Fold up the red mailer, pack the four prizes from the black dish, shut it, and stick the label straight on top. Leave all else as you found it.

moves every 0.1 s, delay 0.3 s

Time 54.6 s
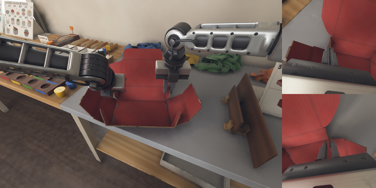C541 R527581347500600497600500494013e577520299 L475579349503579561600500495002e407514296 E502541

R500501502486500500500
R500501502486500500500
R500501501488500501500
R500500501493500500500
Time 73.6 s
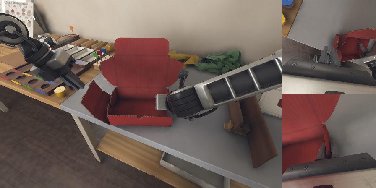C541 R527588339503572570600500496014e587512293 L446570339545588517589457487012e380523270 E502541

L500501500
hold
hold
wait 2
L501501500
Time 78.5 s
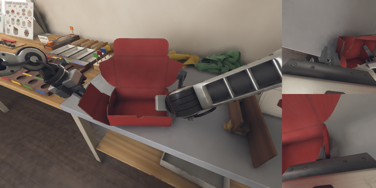C541 R526589339502572569600500497009e587513294 L454587339547587517588454489012e383527277 E502541

R500503503502500501500 L514493500500502493509
L515494501500503491500
L516494501500502491500
L513489501500502493500
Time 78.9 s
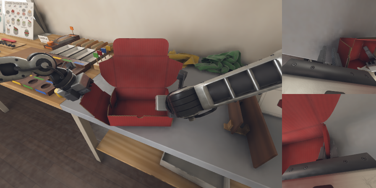C541 R526589339502572569600500498009e587513294 L459587340551584517586451488027e384527278 E502541

L510483500501501495500
R500503502 L507482500501501497500
L508485500
L512490501
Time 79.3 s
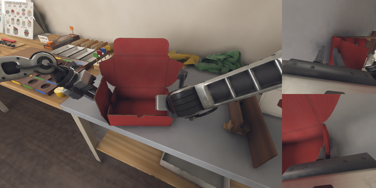C541 R526589339501572570600501498009e588513293 L465583340560578515580441486028e384528278 E502541

L516495500e507492508
L517499500e507493508
L519501499499500501516e509497511
L519505498499498509500e516489517
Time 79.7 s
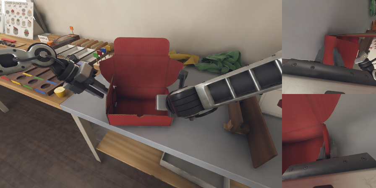C541 R526589339501572569600501497009e588513293 L469577340562577515579440485027e386526280 E502541

L514511499500496519508
L509515500500495524500
L506516500500495525500
L502517501500494525497
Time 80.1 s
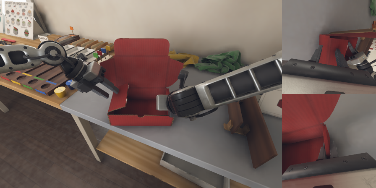C541 R527589339502572569600500497009e588513293 L475578340554583516584447487050e392521286 E502541

L500515502502494524493
L498511503509495518500
L497506503516496512496
L497504503519497508500
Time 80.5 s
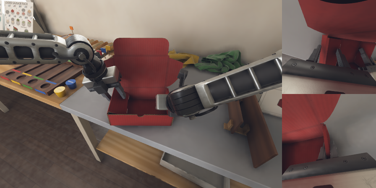C541 R527589339502572569600500498009e587513293 L477583340521596520598480494044e407513296 E502541

L498503503521498506494
L498503504527499504500
L497502503531499501490
L496502501522500499476e500508503
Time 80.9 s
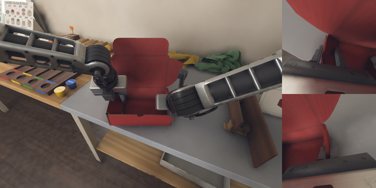C541 R526589339501572569600500498009e587513293 L477586341503590542600498497034e411509297 E502541

R499503501502500500510 L495503499
L497503498501500500493
hold
hold
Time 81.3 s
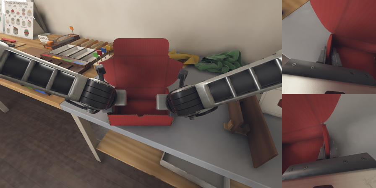C541 R527589339501572569600500498010e588513293 L475586342502571571600500498014e412511298 E502541

hold
R500504500501501499491
hold
hold
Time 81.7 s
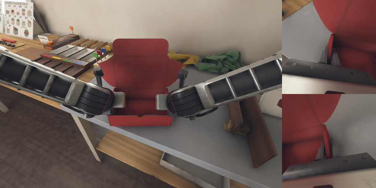C541 R526589340501572570600501498019e588513293 L474586341502570571600500498011e411512298 E502541

hold
L500502500499501500495
R499505500 L500502500499501500495
R500506501501500498500 L500506500499501502500
